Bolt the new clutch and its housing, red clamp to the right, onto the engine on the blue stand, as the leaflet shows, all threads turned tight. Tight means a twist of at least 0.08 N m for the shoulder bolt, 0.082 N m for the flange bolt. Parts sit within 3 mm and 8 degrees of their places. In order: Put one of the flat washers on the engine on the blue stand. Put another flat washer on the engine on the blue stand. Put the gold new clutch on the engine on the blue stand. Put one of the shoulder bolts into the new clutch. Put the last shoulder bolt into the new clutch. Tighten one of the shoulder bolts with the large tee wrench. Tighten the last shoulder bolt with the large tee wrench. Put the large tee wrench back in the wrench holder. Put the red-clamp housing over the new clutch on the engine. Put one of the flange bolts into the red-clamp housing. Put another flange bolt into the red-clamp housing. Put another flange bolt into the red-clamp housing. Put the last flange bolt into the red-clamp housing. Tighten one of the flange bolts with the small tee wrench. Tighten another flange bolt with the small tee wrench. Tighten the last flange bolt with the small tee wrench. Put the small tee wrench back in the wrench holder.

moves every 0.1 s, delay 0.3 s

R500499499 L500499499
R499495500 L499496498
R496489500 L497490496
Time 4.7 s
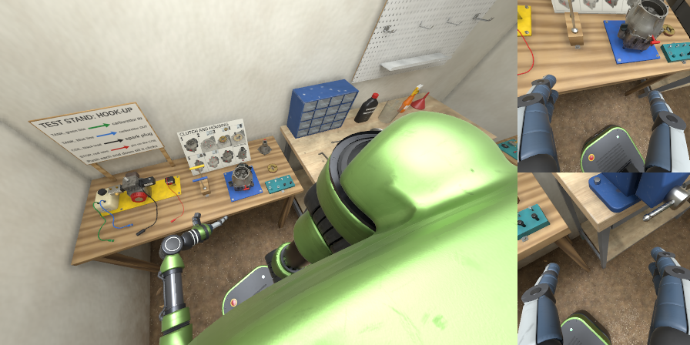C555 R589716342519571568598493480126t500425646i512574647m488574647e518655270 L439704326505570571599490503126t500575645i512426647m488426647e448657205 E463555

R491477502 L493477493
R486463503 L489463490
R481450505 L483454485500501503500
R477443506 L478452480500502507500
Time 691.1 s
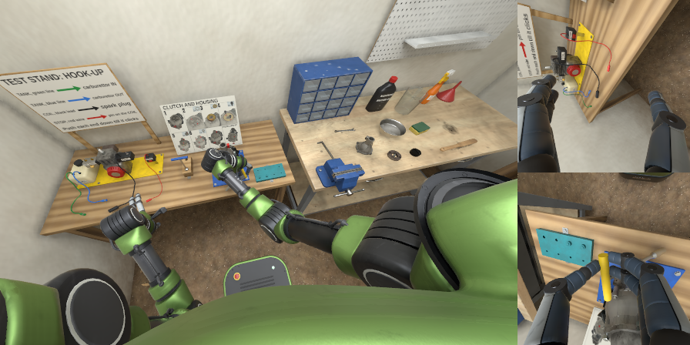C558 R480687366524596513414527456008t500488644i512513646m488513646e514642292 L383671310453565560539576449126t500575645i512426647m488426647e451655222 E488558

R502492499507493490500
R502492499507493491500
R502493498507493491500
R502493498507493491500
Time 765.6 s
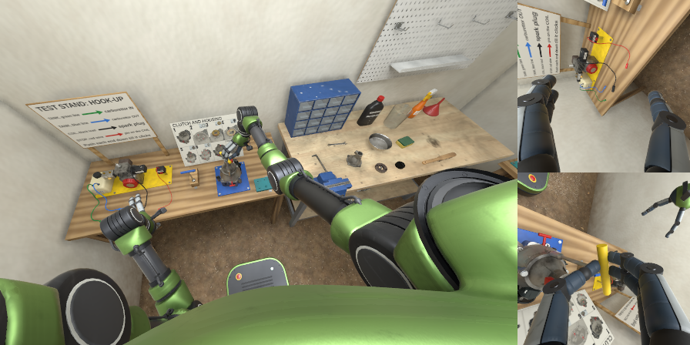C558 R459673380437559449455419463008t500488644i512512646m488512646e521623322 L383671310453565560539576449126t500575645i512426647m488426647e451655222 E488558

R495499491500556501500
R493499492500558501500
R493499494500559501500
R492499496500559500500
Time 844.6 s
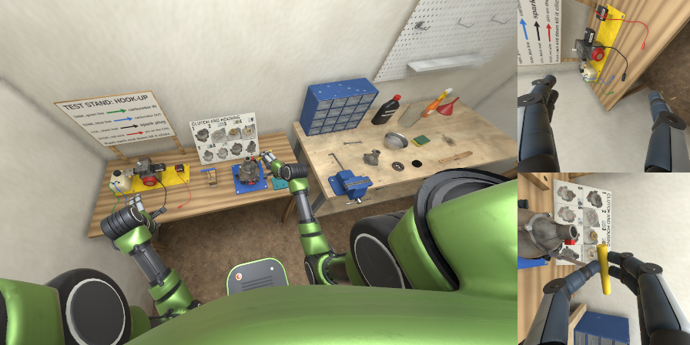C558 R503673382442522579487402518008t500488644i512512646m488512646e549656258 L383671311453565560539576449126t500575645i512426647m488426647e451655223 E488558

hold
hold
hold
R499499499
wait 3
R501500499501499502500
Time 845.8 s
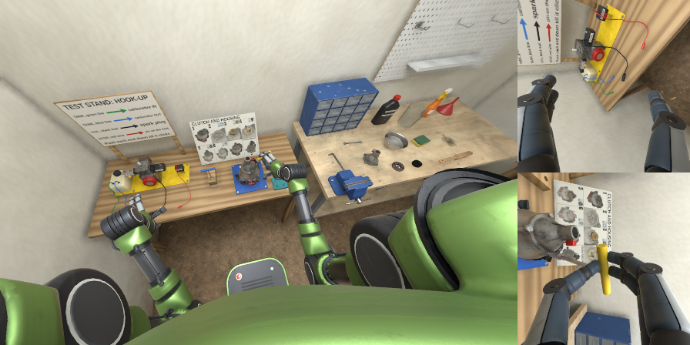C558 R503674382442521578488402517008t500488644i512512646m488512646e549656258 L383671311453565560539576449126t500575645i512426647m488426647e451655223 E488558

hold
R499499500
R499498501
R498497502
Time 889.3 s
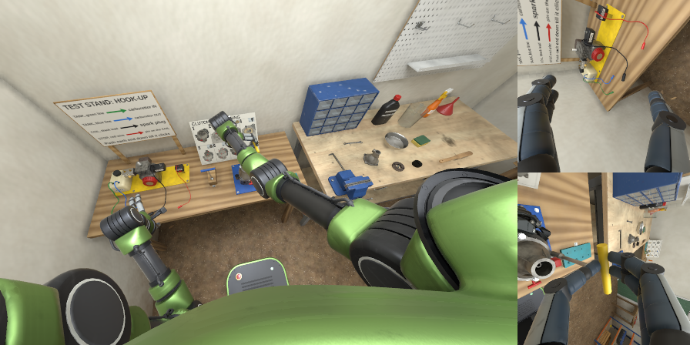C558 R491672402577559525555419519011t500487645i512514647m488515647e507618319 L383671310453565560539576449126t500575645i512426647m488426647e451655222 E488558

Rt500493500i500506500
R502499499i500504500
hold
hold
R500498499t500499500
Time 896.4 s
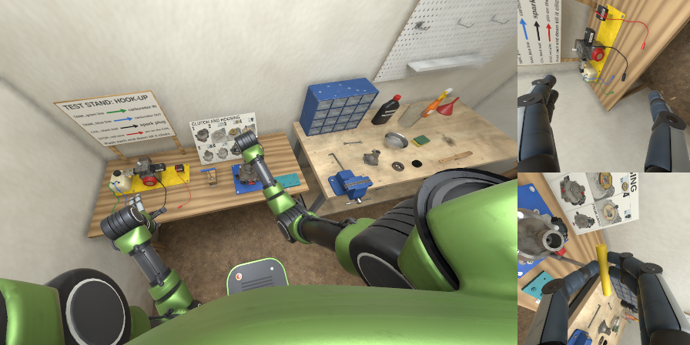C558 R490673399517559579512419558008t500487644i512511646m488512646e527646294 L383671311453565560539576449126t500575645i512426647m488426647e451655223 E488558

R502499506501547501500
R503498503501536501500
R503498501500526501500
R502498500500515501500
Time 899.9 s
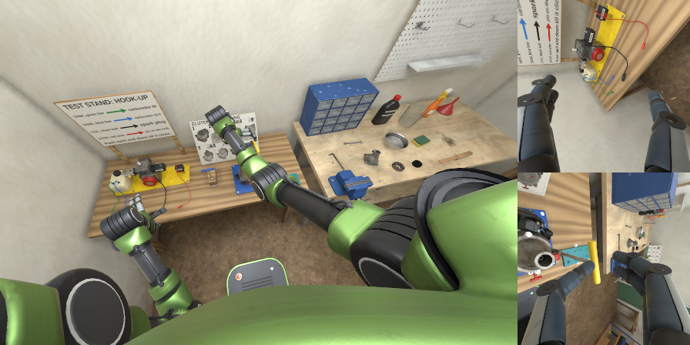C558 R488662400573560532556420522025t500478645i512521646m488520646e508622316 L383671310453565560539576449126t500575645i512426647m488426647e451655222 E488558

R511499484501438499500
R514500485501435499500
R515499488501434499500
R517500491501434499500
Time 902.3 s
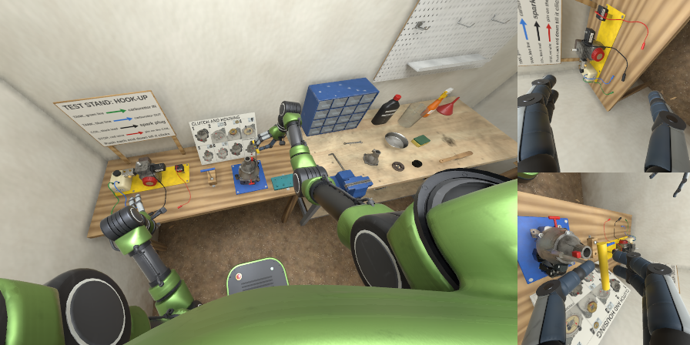C558 R498671397423558473445419481025t500478645i512521646m488520646e541630322 L383671310453565560539576449126t500575645i512426647m488426647e451655222 E488558

hold
Rt500504500i500496500m500497500
Rt500505500m500496500
Rt500505500i500496500
Rt500505500i500496500m500496500
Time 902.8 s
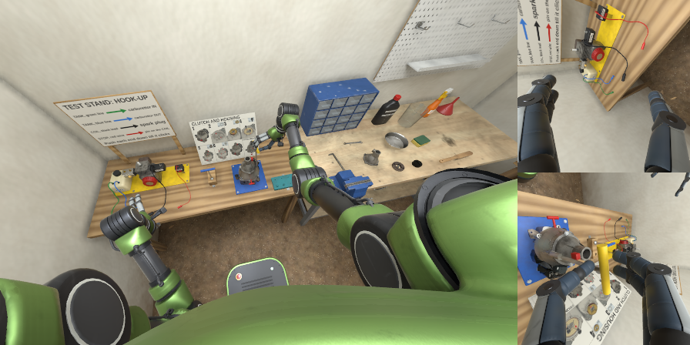C558 R497672397423558474445419481025t500478645i512521646m488520646e541630322 L383671310453565560539576449126t500575645i512426647m488426647e451655222 E488558

Rt500505500i500496500m500496500
Rt500505500i500496500
Rt500505500i500495500m500496500
Rt500505498i500497499m500497499
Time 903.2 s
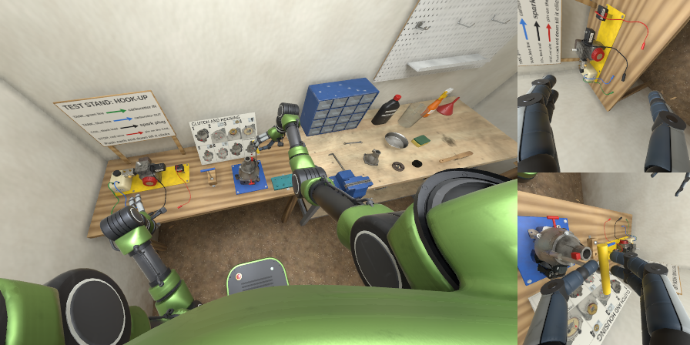C558 R497672397423558474445419481014t500485645i512516646m488516646e541630322 L383671310453565560539576449126t500575645i512426647m488426647e451655222 E488558

Rt500514493i500489495m500489496
Rt500523486i500481490m500481491
R500499498500501500500t500526485i500479490m500479490
R500499497500509500500m500479490
R499499495500519499500
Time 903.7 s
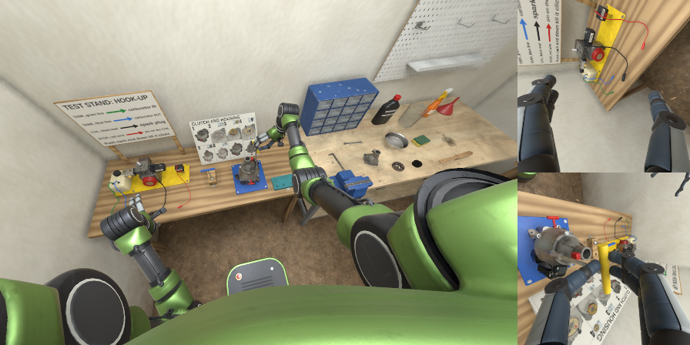C558 R497672396423558474445419481009t500488645i512514647m488514646e541630322 L383671310453565560539576449126t500575645i512426647m488426647e451655222 E488558

R497500494500531499500
R495500493500539500500
R494500493500547500500
R493500493500552500500
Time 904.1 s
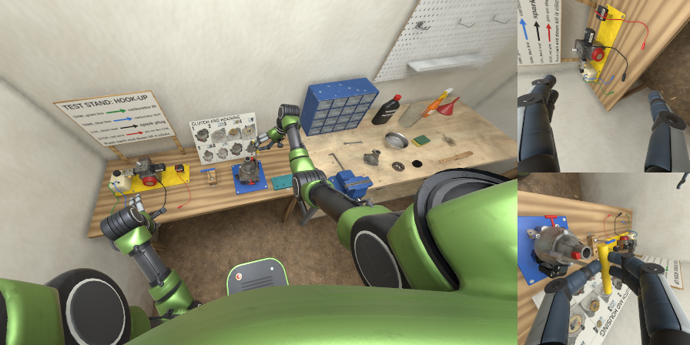C558 R497672396421559480443419486007t500489644i512513646m488513646e542633319 L383671310453565560539576449126t500575645i512426647m488426647e451655222 E488558

R492500494500555500500
R491500496500557500500
R491500497500557500500
R491500499501558500500
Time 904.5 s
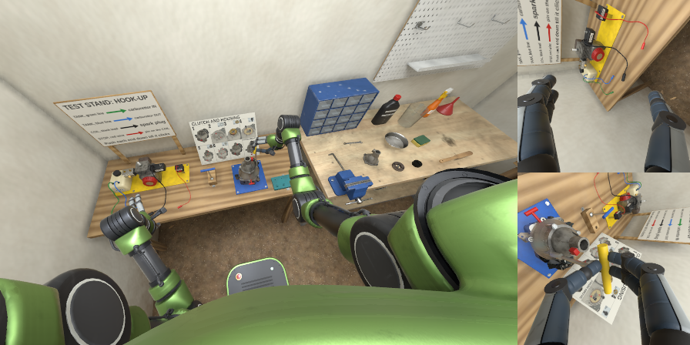C558 R494672396424559528444420520007t500489644i512513646m488513646e541646299 L383671310453565560539576449126t500575645i512426647m488426647e451655222 E488558

R491500501501558501500
R491500502501558501500
R492500504500558501500
R493500505500558500500
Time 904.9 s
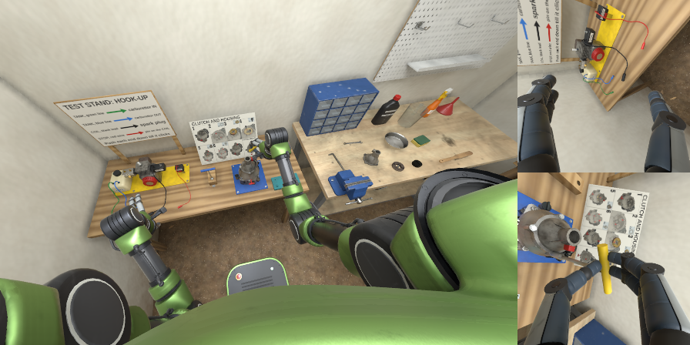C558 R492672396452559565464420547007t500489644i512513646m488513646e539650290 L383671311453565560539576449126t500575645i512426647m488426647e451655223 E488558

R495500507500558500500
R496500507500558500500
R497499507500558500500
R499499507500557500500
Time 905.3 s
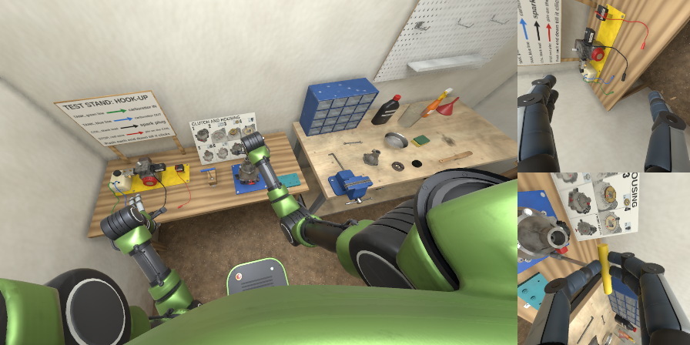C558 R490673398504559581502419559007t500489644i512513646m488513646e530648291 L383671311453565560539576449126t500575645i512426647m488426647e451655223 E488558

R501499507501553501500
R502499506501547501500
R503499504500536501500
R503499502500525501500
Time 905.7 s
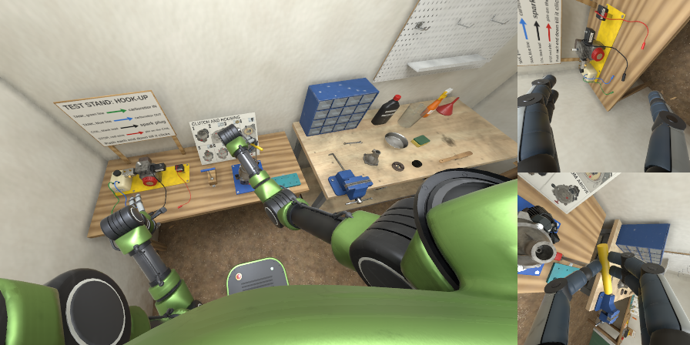C558 R491673401554558561538419544007t500489644i512513646m488513646e517636305 L383671311453565560539576449126t500575645i512426647m488426647e451655223 E488558

R502499500500514501500
hold
hold
hold
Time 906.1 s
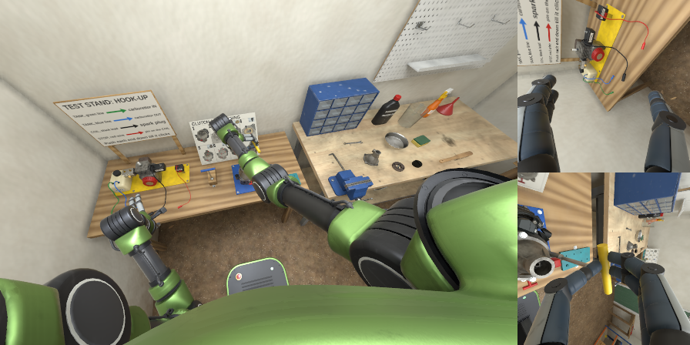C558 R491673402577558528554419520007t500489644i512513646m488513646e507619319 L383671310453565560539576449126t500575645i512426647m488426647e451655222 E488558

hold
R502499499
hold
Rt500513495i500489496m500489496
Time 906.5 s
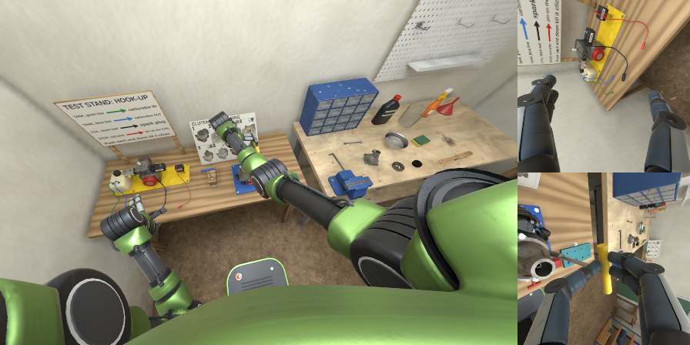C558 R491673402577558526555419519007t500489644i512513646m488513646e507618320 L383671310453565560539576449126t500575645i512426647m488426647e451655222 E488558

Rt500501500i500499500m500499500
Rt500499500i500501500m500501500
Rt500498500i500503500m500503500
Rt500497499i500503499m500503499
R501499499t500493500i500506500m500506500
Rt500493500
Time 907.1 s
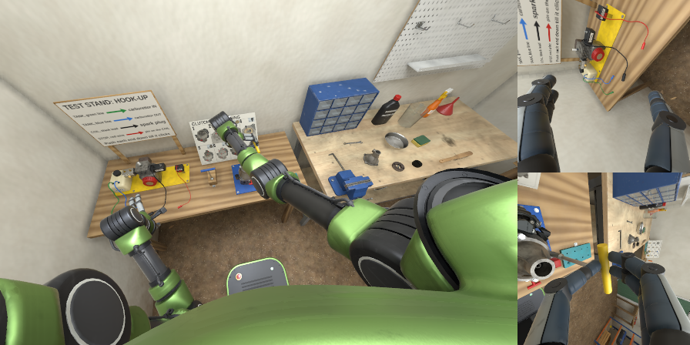C558 R492672402577558526555419519012t500487645i512515646m488516646e507619319 L383671310453565560539576449126t500575645i512426647m488426647e451655222 E488558

Rt500494501m500503501
hold
hold
R499498498
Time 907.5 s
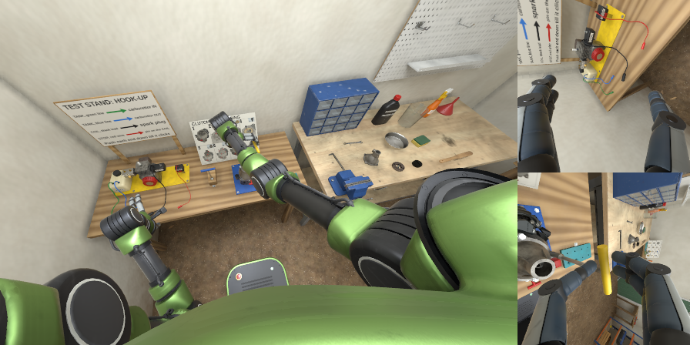C558 R492672402577558526555419519024t500480645i512520646m488521646e507619319 L383671310453565560539576449126t500575645i512426647m488426647e451655222 E488558

R496496497
R493492496
R491488495
R492481495501498501500
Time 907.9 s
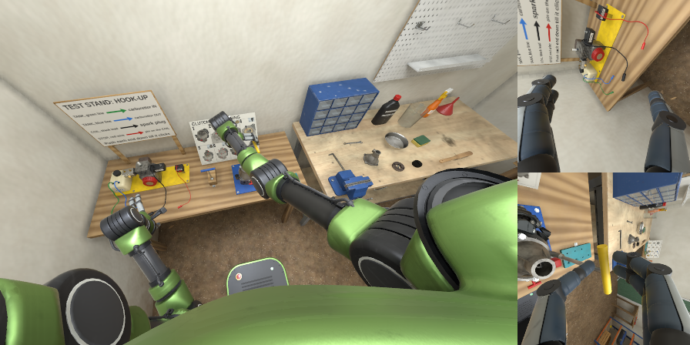C558 R491672402577558526555419519025t500479645i512521646m488521647e507618319 L383671310453565560539576449126t500575645i512426647m488426647e451655222 E488558

R495473496501495501500
R499470495500489500500
R502472494500482500500
R504480491500471500500
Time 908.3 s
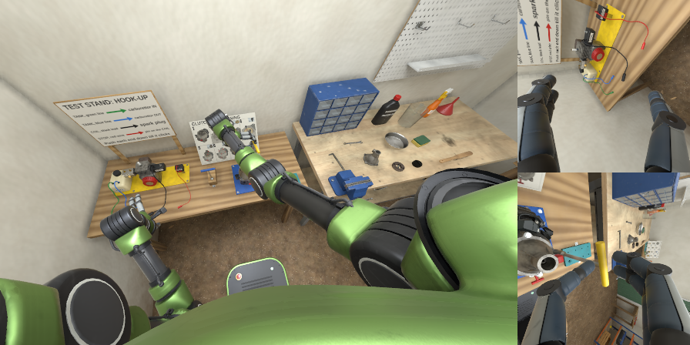C558 R488668401576559527556419519025t500478645i512521646m488521647e506618319 L383671310453565560539576449126t500575645i512426647m488426647e451655222 E488558

R506489488500459500500
R508496485500449499500
R510499484500441499500
R512500484501436499500
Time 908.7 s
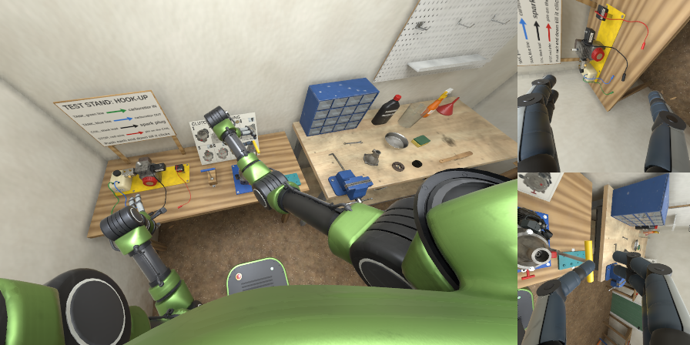C558 R488659399567559545550419532025t500478645i512521646m488521647e509626313 L383671310453565560539576449126t500575645i512426647m488426647e451655222 E488558

R515499486501434499500
R517499489501434499500
R518499493501434500500
R518500496500433500500
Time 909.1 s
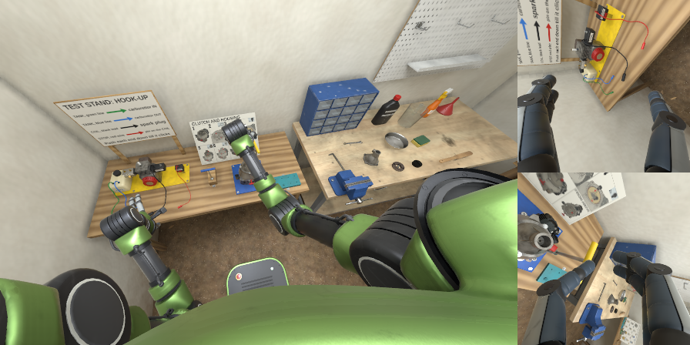C558 R490659396523559577518419556025t500478645i512521646m488521647e522643298 L383671310453565560539576449126t500575645i512426647m488426647e451655222 E488558

R518500499501433500500
R517499502501433500500
R516499506501433500500
R515498509501433500500
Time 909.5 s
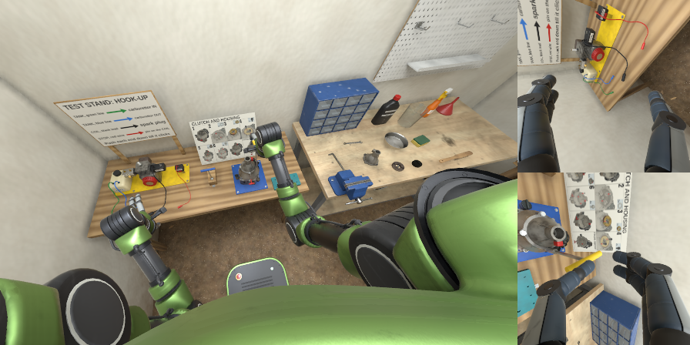C558 R494659394462559571473419553025t500478645i512521646m488521647e536649290 L383671311453565560539576449126t500575645i512426647m488426647e451655223 E488558

R514499511501434500500
R511501511501440500500
R508505509500450500500
R504511506500464499500
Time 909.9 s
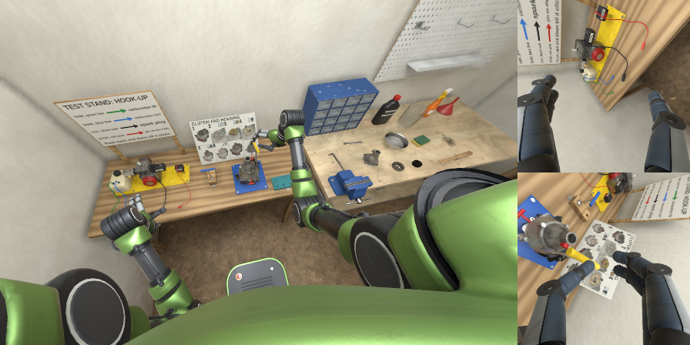C558 R498659395422558524445419518025t500478645i512521646m488521647e542645302 L383671311453565560539576449126t500575645i512426647m488426647e451655222 E488558

R502517503501478499500
R501521500501488499500
R499522499501493500500
R497519498
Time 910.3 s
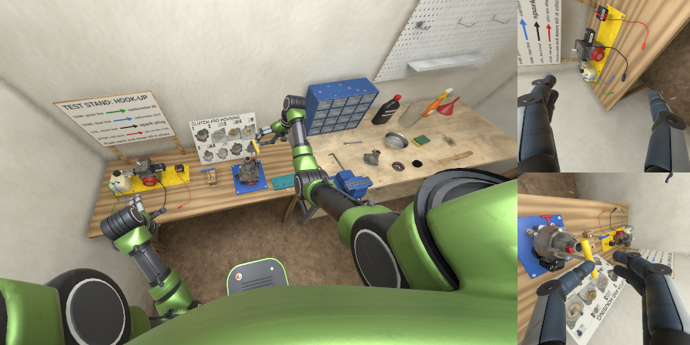C558 R500663397422558477444419484025t500478645i512521646m488521647e543630322 L383671310453565560539576449126t500575645i512426647m488426647e451655222 E488558

R493516497500498500500
R491512496
R491509496
R494505496
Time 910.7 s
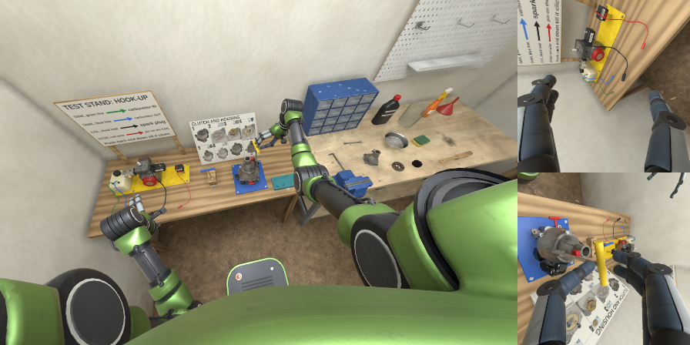C558 R499670397423558473446418480025t500478645i512521646m488521647e542629323 L383671310453565560539576449126t500575645i512426647m488426647e451655222 E488558

R497502497
hold
hold
hold
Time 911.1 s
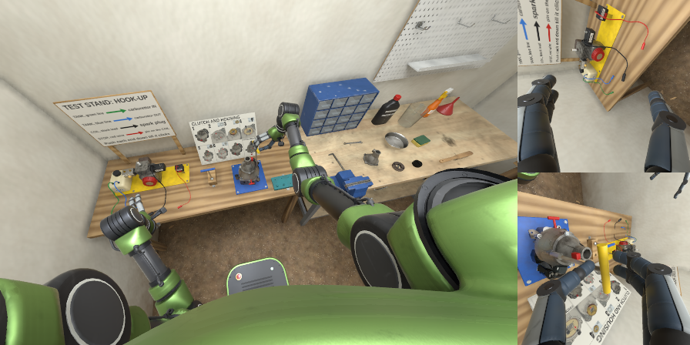C558 R497672396424558472445419480025t500478645i512521646m488521647e541629322 L383671310453565560539576449126t500575645i512426647m488426647e451655222 E488558

Rt500505500i500496500m500495500
hold
Rt500505500i500496500m500494500
Rt500505500i500496500m500494500
Rt500505500i500496500m500494500
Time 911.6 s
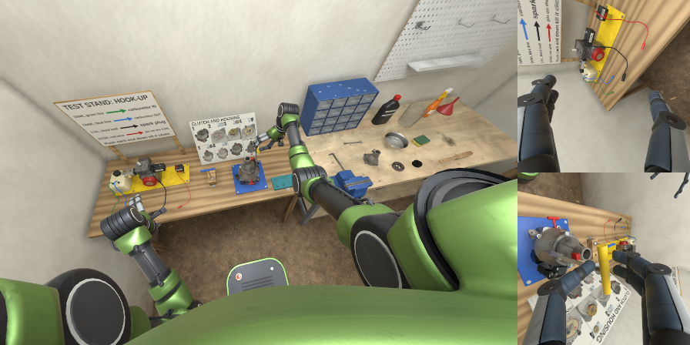C558 R497672396423558472445419480022t500481646i512520646m488519647e541629322 L383671310453565560539576449126t500575645i512426647m488426647e451655222 E488558

Rt500505500i500496500m500494500
Rt500500499i500496500m500499499
Rt500500499i500495500
Rt500511495i500493497m500489495
Rt500522490i500487494m500482493
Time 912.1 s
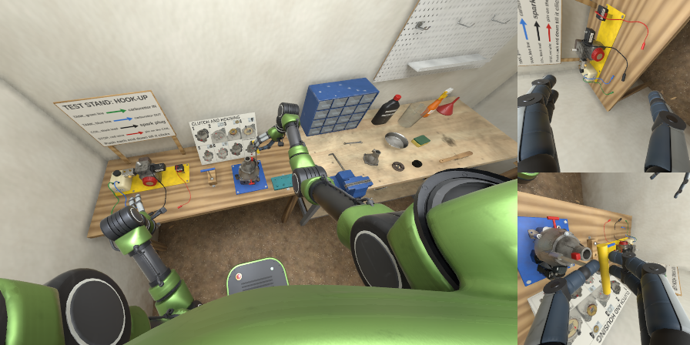C558 R497672397423558472445419480012t500485646i512514647m488514647e541629323 L383671310453565560539576449126t500575645i512426647m488426647e451655222 E488558

Rt500529484i500481490m500476489
hold
R500499498501505500500t500527485
R499499496501513499500
R498500494500524499500i500481490
R496500493500534499500
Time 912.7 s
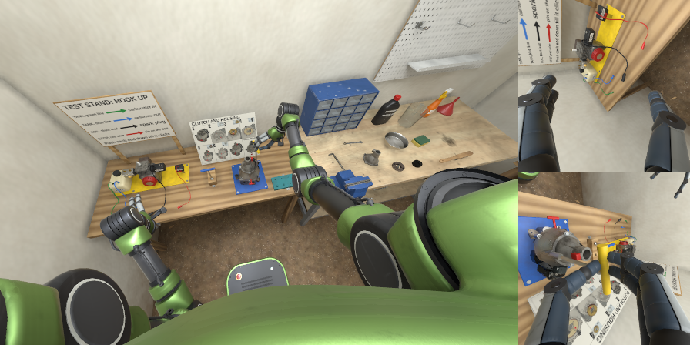C558 R497672396423558473445419480008t500488644i512512646m488512647e541630322 L383671310453565560539576449126t500575645i512426647m488426647e451655222 E488558

R495500493500543500500
R493500493500550500500
R492500494500555501500
R491500495500557501500
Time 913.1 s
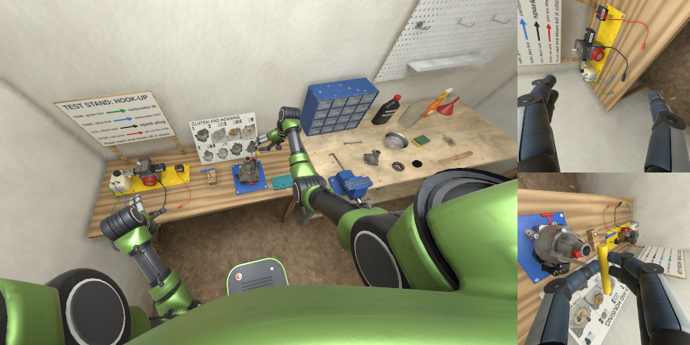C558 R496672396420559491441419493008t500488644i512512646m488512647e542636314 L383671310453565560539576449126t500575645i512426647m488426647e451655222 E488558

R490500496500558501500
R490500498500558500500
R490500499500558500500
R491500501500558500500
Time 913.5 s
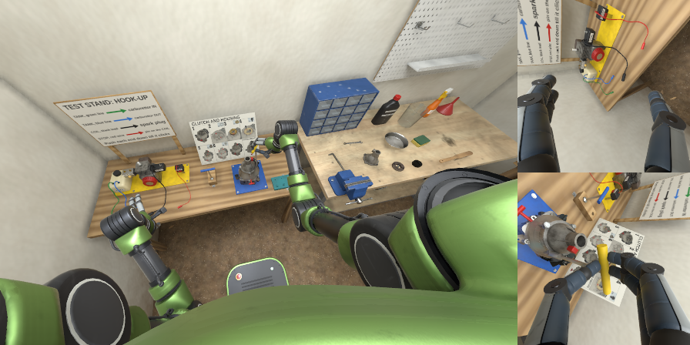C558 R494672396429559539448419528007t500488644i512512646m488513647e541647297 L383671310453565560539576449126t500575645i512426647m488426647e451655222 E488558

R492500503501558501500
R493500505501559501500
R494500506501559501500
R495500506500558501500
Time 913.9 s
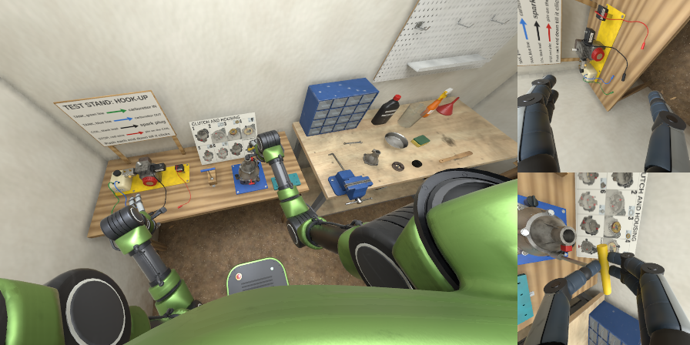C558 R491673397470559575477419554007t500488644i512513646m488513647e536650289 L383671311453565560539576449126t500575645i512426647m488426647e451655223 E488558

R496500507500558501500
R498500508500558501500
R500499508500556501500
R501499507500551501500t500525486i500479490
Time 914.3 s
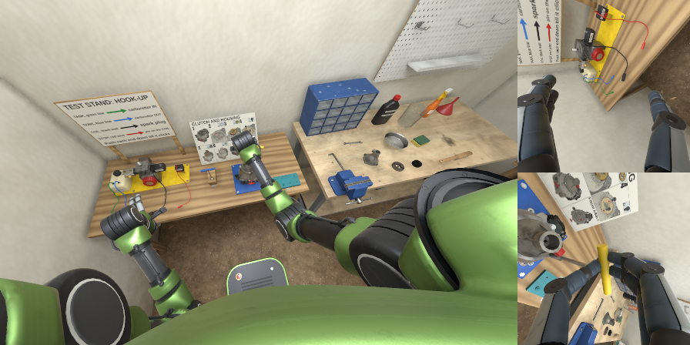C558 R490673399524558578517419556007t500488644i512513646m488513647e526645295 L383671311453565560539576449126t500575645i512426647m488426647e451655223 E488558

R502499505500542501500
R503499502500531501500
R503499500500520501500
hold
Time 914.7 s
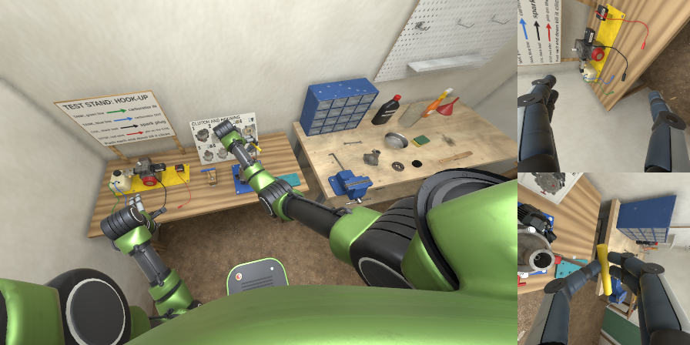C558 R491673402566558547547419534007t500488644i512513646m488513647e512630311 L383671311453565560539576449126t500575645i512426647m488426647e451655222 E488558

hold
hold
hold
hold
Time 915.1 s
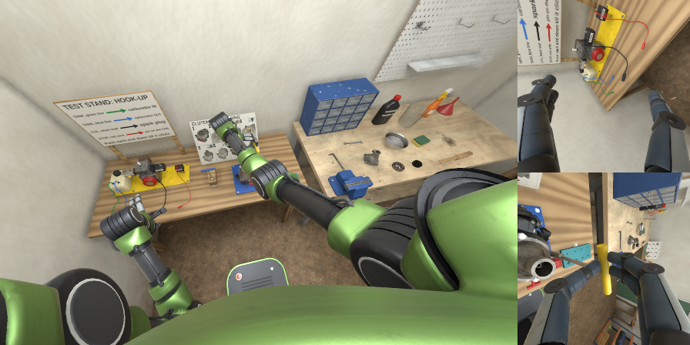C558 R491673402577558526555419519007t500488644i512513646m488513647e507618319 L383671310453565560539576449126t500575645i512426647m488426647e451655222 E488558

hold
Rt500519490i500484493m500481492
Rt500507497i500494498m500493498
Rt500499500i500501500m500501500
Rt500498500i500502500m500502500
Rt500497500i500503500m500503500
Rt500496500i500504500m500504500
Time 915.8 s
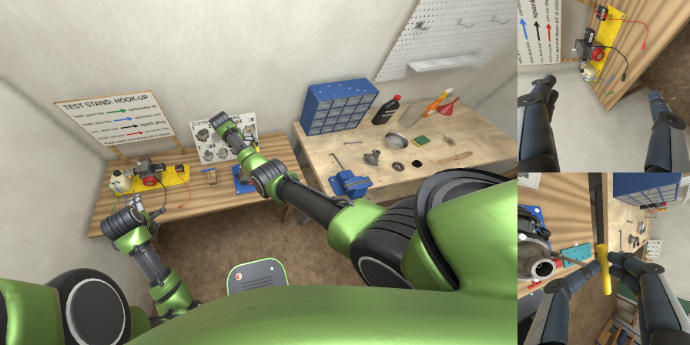C558 R491673402577559526556419519010t500487645i512513646m488514647e507618320 L383671310453565560539576449126t500575645i512426647m488426647e451655222 E488558

Rt500493500i500507500m500507499
Ri500505500m500505499
hold
hold
R501498499t500499501i500500501
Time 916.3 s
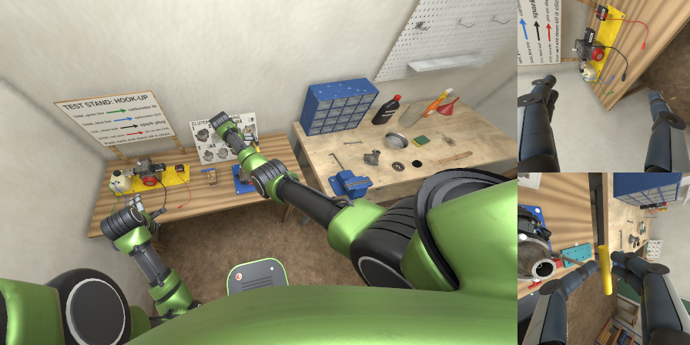C558 R491673402577559526556419519021t500481645i512519646m488520647e507618319 L383671310453565560539576449126t500575645i512426647m488426647e451655222 E488558

R498496498
R495494497
R492490496
R491485496500499501500
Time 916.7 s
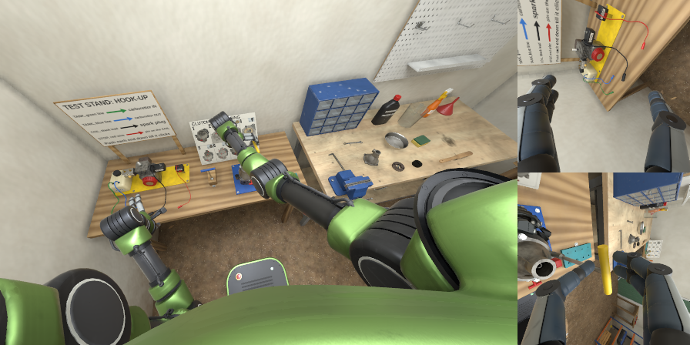C558 R491673402577559526556419519026t500478645i512521646m488521646e507618319 L383671310453565560539576449126t500575645i512426647m488426647e451655222 E488558

R494477496500496501500
R497471496500493500500
R500471494501486500500
R502475492501478499500
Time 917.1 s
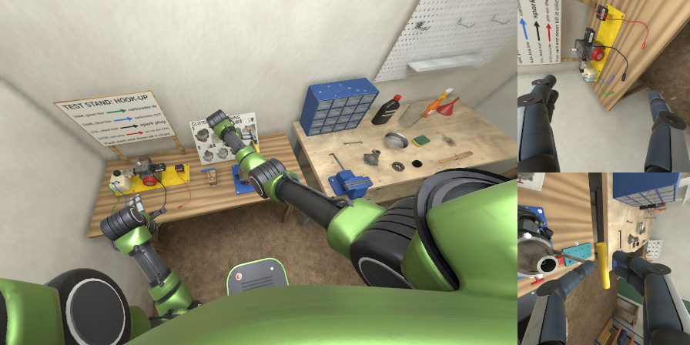C558 R488668401576559527556419519026t500478646i512521647m488521646e506618319 L383671310453565560539576449126t500575645i512426647m488426647e451655222 E488558

R504484489500465499500
R506492486500454499500
R509498484500444499500
R512500484500438499500
